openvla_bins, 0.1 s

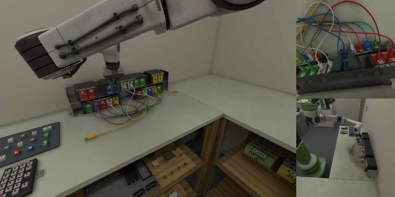R -181 -56 736, -7 80 60, -88 23 -41, 19. Base. Camera 419, -3 -89 -45

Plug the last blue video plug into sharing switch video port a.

123 131 135 128 128 128 0 128 128 128
